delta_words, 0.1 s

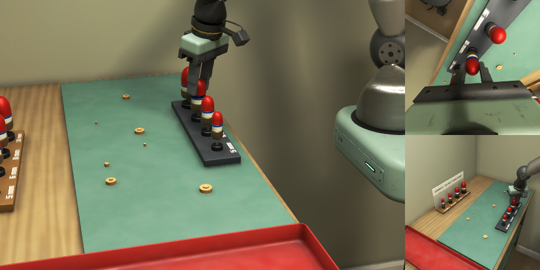R -13 471 1297, -15 98 11, -60 0 -80, 31. Camera 1435, 0 41 91, 100 1 0

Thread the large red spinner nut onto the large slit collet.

R down 1 cw 9 close 10
